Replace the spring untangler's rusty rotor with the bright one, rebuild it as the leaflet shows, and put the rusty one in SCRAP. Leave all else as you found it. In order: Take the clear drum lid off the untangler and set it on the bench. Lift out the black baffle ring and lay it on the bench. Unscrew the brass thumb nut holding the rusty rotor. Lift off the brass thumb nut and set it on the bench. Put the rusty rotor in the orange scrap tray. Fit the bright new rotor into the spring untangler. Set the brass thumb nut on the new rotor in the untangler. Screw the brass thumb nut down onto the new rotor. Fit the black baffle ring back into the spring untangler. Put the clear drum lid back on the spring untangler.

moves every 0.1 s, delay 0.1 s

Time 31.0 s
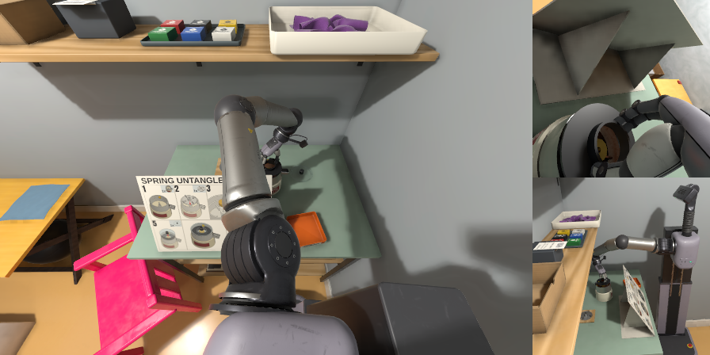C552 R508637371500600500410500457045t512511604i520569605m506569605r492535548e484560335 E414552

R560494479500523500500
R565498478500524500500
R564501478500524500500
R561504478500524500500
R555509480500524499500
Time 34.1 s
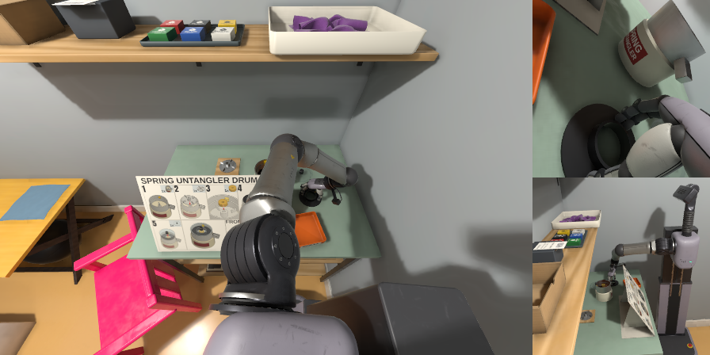C552 R551672356500600500412500548061t512502605i520576605m506576605r492534555e514586337 E414552

R499464500500499500500t501506500i499496500m499497500
R499449500500497500500t500503500i500497500
R497437500500496500500t500504500i500497500
R492432502500495500500t500510499i500494500m500494499r500500498
R478436506500494500500t500501500i500498500m500499500r500500501e471466502
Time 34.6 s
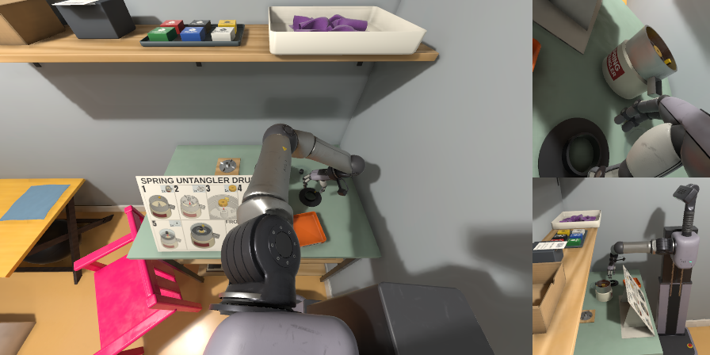C552 R551653357500600500410500544050t512509605i520571605m505572605r492534555e507578339 E414552

R463445511500494500500t501507500i500495500m500495500r500500499e464461500
R448460516500494501500t500499500i500499500m500498500r500500501e459457496
R439474519500494500500t500505500i500497500
R434485521500494500500t499500500m500497500r500500501
R431493521500494500500t500505500i500497500
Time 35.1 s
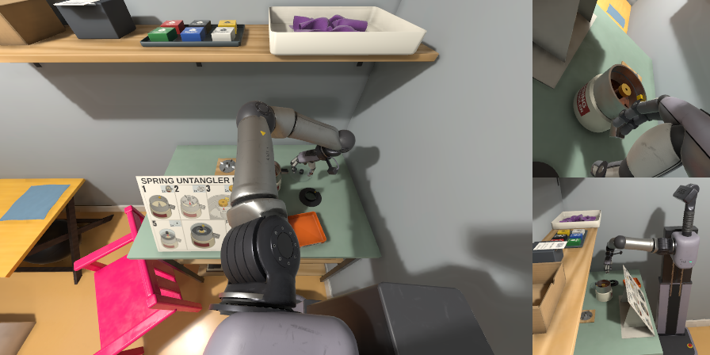C552 R531637364500600500407500537041t513513605i520567605m505568605r492534555e491562337 E414552

R431497521500494500500t500501500
R433498520500495501500t500504500i500498500m500498500
R442499518500496500500t501511498i500494499m500495499r500500498
R455499514500497500500t500502500i500499500m500499500r499500500e484488491
R472499508t500497500m500499500r500500501
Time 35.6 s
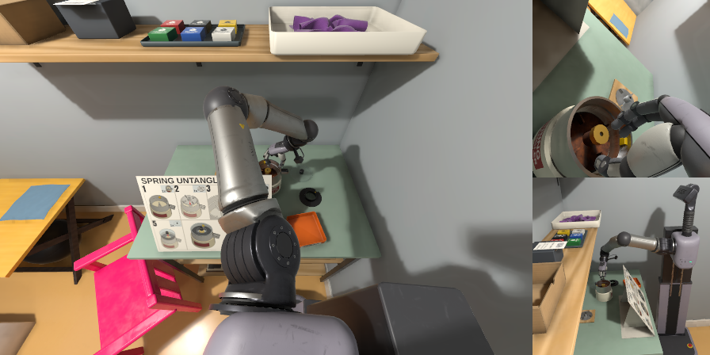C552 R506636372500600500405500530028t513521604i520561605m505563605r492534554e479553332 E414552

Rr500500501
R495499501
hold
R499499499
hold
R500502499500499500500
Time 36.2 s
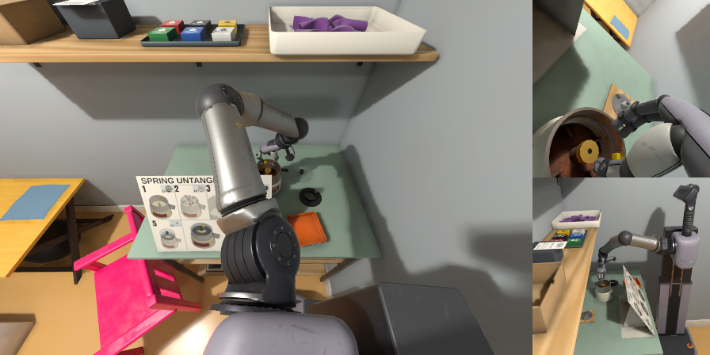C552 R503636373500600500404500530035t513515604i520563605m505563605r492534555e477552331 E414552

R500507499500498500500
R500514500500497500500
R500519500500496500500
R500521500500496500500
R500519500
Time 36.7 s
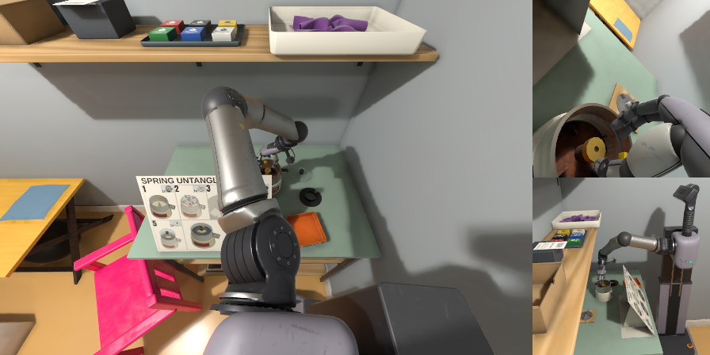C552 R503642373500600500403500526035t513515604i520563605m505563605r492534555e480555333 E414552

R500517499
R500515499
R499512499
hold
hold
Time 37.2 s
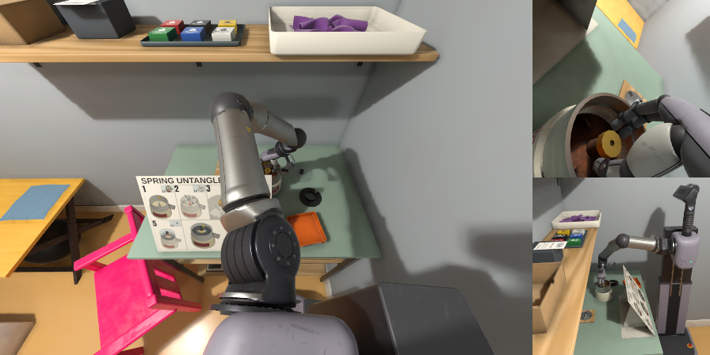C552 R503648373500600500403500524035t513515604i520563605m505563605r492534555e482558334 E414552

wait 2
Rt500504500i500498500m500499500
R500500498501500500500t501514498i499494499m500494499r500500498
Rt500505500i500495500m500496500r500500501
Rt500503500i500496500m500496500r500500501
R499499499t500496501i501497501m500497501r500500501
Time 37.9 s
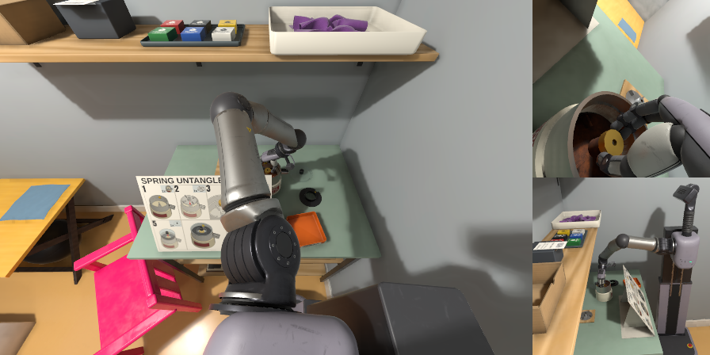C552 R503648373500600500403500524025t513522604i519559605m505559604r492534555e482558334 E414552

Ri500501500m500496500
Rm501496500
Rt500499500m501495500
Rt501515496i499492498m500495498r500500499
Rt503528490i499485496m499489495r500500497
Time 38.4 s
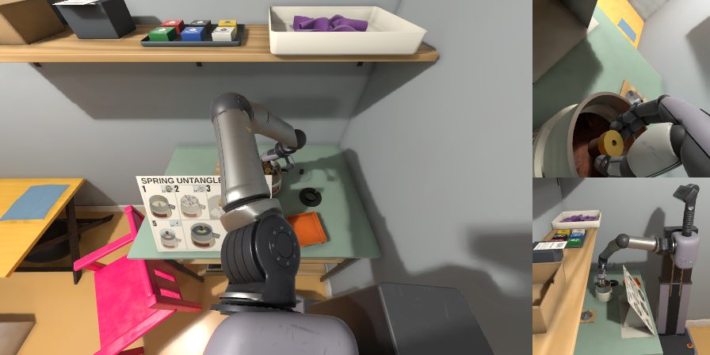C552 R503648373500600501403500524026t513519605i520559605m506556606r492534556e482558334 E414552

Rt504536484i498481494m499484492
R500499499500497500500t503528489i498486496m499487494
R499499498500481500500t503523492i498488497m499489495r500500498
R499499498500462500500r500500498
R499499498500448500500i499487496r500500498
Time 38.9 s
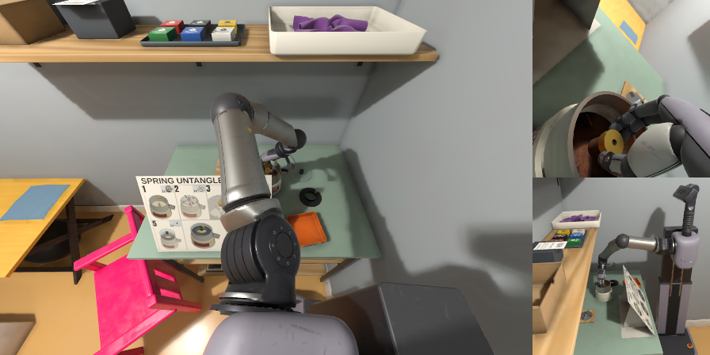C552 R503648373500600501401500514020t513523604i519556605m504555604r492534552e483560335 E414552

R500499498500442500500e512516506
R500499497500440500500t499527489i498485495m501489495r500500498
R501499497500439500500t496530487i498484494m501488495
R501499497500438500500t494532484i498482493m501487494r500501498
R500499500500441500500t495524490i499488496m501488495
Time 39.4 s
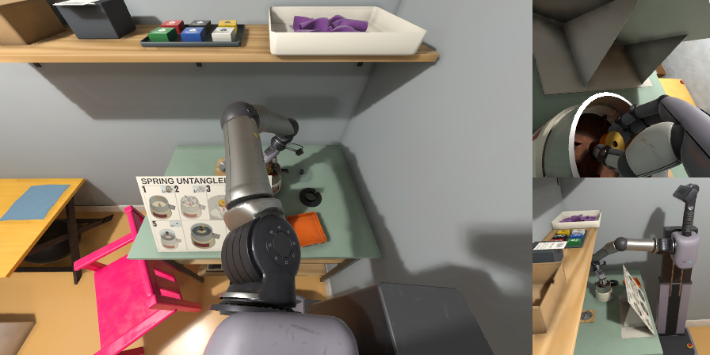C552 R503649373500600500422500437015t521526604i520553604m504555604r492534549e486566337 E414552

R498499502500457500500t497506498i499499500m500495498r500500501
Rt499494502i500505502m499499500
R495498503501491500500m499498499
R496499502
Ri500501500
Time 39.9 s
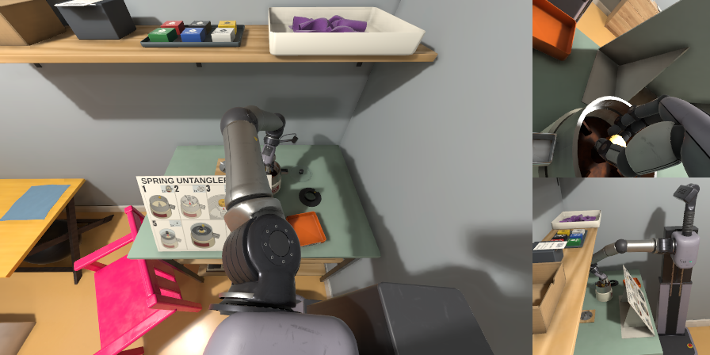C552 R503649373500600500458500409014t523528603i520553605m504556605r492534550e485568338 E414552

hold
Rm500496499
hold
R498499500500493500500t498501500m500495499
R498499500500479500500i499499499m500495498e496499498
R498499500501474500500i499498499m500495498
